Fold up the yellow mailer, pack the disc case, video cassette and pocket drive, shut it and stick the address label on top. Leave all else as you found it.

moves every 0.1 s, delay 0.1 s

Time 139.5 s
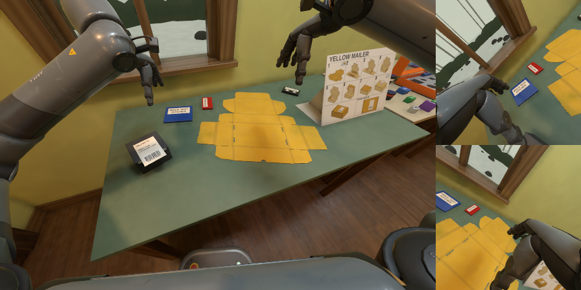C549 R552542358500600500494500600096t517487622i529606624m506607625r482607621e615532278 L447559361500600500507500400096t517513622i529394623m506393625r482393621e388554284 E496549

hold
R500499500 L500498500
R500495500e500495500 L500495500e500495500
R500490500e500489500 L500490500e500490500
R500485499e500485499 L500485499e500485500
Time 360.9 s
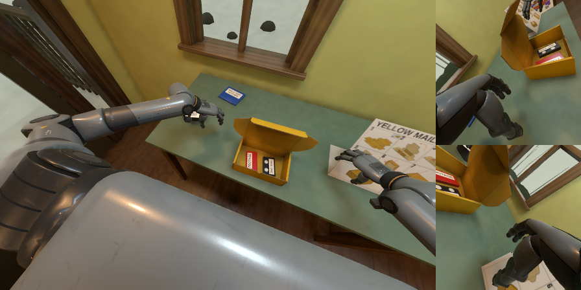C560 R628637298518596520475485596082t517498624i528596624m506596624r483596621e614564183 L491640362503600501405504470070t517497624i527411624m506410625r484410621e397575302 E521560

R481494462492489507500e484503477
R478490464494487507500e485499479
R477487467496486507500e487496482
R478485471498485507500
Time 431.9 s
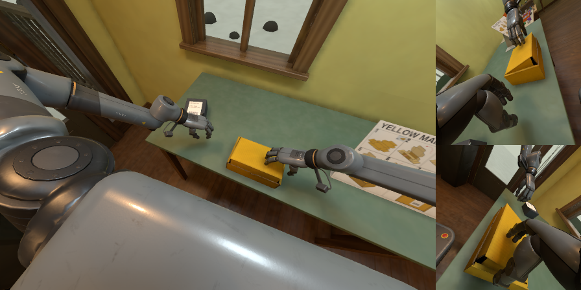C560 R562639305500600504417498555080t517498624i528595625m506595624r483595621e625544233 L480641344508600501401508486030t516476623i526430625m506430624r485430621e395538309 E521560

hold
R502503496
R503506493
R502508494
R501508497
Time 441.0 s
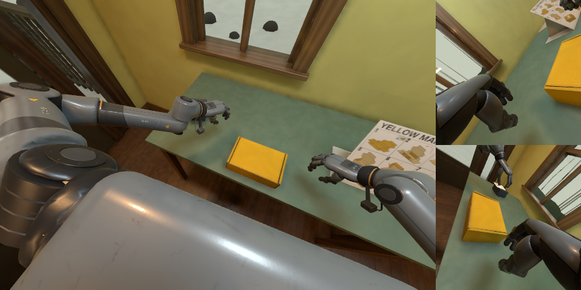C560 R594632295496600508450491586030t517523624i526570624m506569624r485571621e612571184 L502631364519595525419530449030t516476623i526430625m506430624r485430621e397558309 E521560

L485484527501476494500e496529483
L476486526500475495500e495528480
L468489523499474496500e495526479
L462491520499475497500e495523478
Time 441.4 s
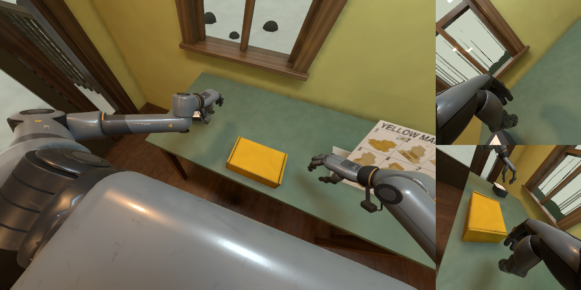C560 R594632295496600508450491586030t517523624i526570624m506569624r485571621e612571184 L494625375516594531446535424030t516476623i526430625m506430624r485430621e395570302 E521560

L458494516498477498500e495520477
L457496512498479499500e496516479
L460498509498481500500e497513482
L465499506498484500500e498510485
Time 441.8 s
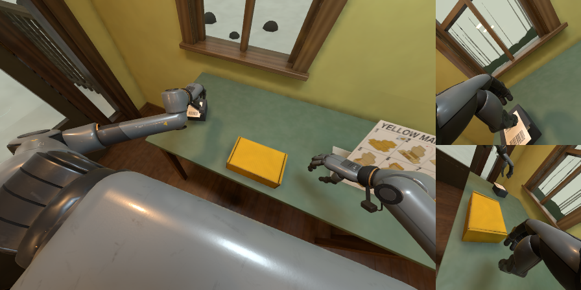C560 R594632295496600508450491586030t517523624i526570624m506569624r485571621e612571184 L476622382508594533475534409030t516476623i526430625m506430624r485430621e393578293 E521560

L472500503498488500500e499508488
L481500501498492501500e499505492
L490500500499496501500
hold
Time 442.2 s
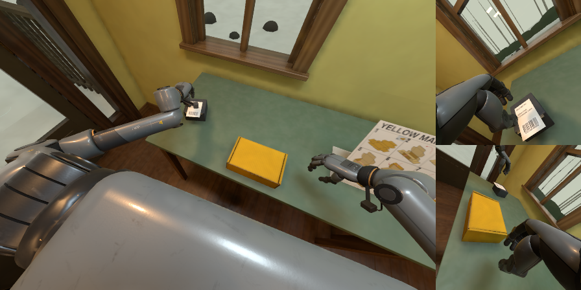C560 R594632295496600508450491586030t517523624i526570624m506569624r485571621e612571184 L465622383504595530490531405030t516476623i526430625m506430624r485430621e392582287 E521560

hold
hold
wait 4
L498510493511504493500
L496519486521508486500
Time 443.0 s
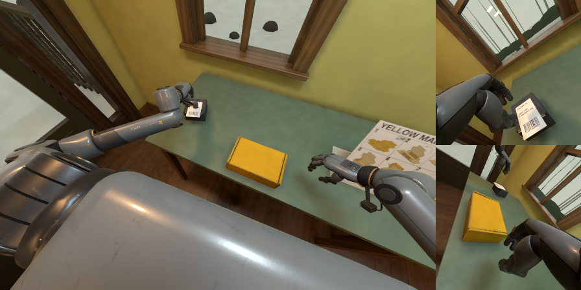C560 R594632295496600508450491586030t517523624i526570624m506569624r485571621e612571184 L465622383503595531490531405030t516476623i526430625m506430624r485430621e391582287 E521560

R499499499 L494520484520508487500
L495514488514506491500
L498512492510504493500
L499510495510504494500e534533461
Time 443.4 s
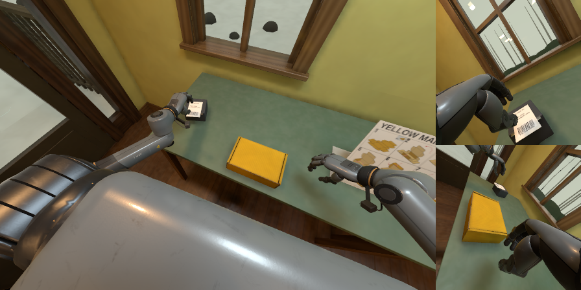C560 R594631295496600508450491586030t517523624i526570624m506569624r485571621e613571185 L464628379523582553488556418030t516476623i526430625m506429624r485430621e395596265 E521560

L499510495510504494500
L497512493509504494500
L496514492509504494500
L497517492510505493500e579521480
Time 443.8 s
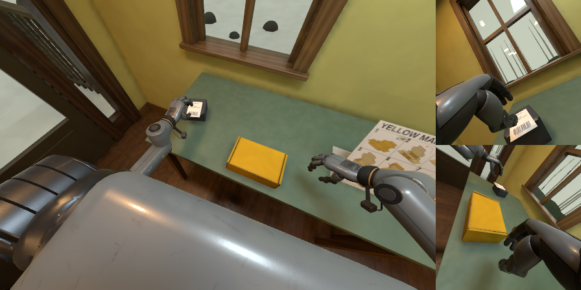C560 R594632295496600508450491586030t517523624i526570624m506569624r485571621e613571184 L464632376534571562489568428030t516476623i526430625m506429624r485430621e417612246 E521560

L499517492512506492500e556510493
L499516493512506492500e533505502
L499522499513506491500e516505515
L500532509516508491500e504506535
